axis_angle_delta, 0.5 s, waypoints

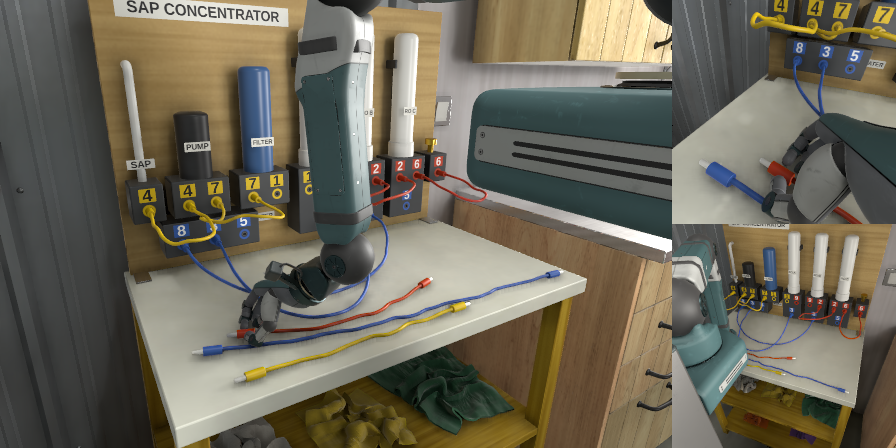R 479 287 -2, 6 55 -83, 99 -10 0, 8, tips 18 30 106, 18 63 108, 7 43 74. Camera -136 478 404, 82 -48 -32, -51 -86 1

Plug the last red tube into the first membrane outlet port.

position: 0.4 0.0 -0.2; rotation: 0.30 -0.20 -0.93 0.1; gripper: 0.7; thumb: -0.2 0.1 0.0; index: 0.0 -0.3 0.0; middle: 0.0 0.0 0.0
